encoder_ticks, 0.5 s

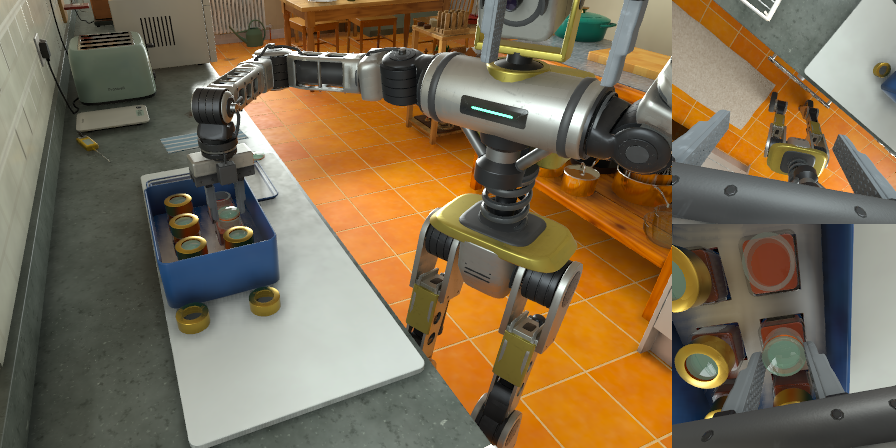R joints 77 75 -75 107 -92 93 -38, 400 -375 107, 0 0 -100, -94 35 0, 42. L joints 163 21 -132 73 -28 108 -144, 369 163 480, 0 0 -100, 0 -100 0, 110. Torso joints 472. Base. Camera 878 343 615, -62 -56 -54, -67 74 -1
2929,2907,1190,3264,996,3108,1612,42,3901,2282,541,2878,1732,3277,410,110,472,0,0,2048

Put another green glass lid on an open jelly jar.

2923,2907,1188,3264,992,3100,1611,63,3901,2281,541,2877,1732,3277,409,110,472,0,0,2048
